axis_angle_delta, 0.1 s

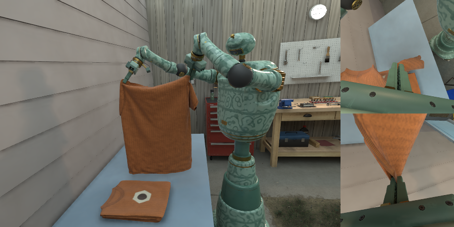R 723 -168 655, 64 10 -76, 10 97 22, 2. L 367 6 654, 6 -56 -82, -47 71 -52, 3. Base. Camera 777 962 723, -27 -93 -25, -95 29 -7

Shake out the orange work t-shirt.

right position: 0.2 0.3 0.0; rotation: -0.65 -0.33 0.68 1.5; gripper: 0.0
left position: 0.0 -0.1 0.0; rotation: -0.34 0.63 0.70 1.4; gripper: 0.0
base: 0.0 0.0 0.0
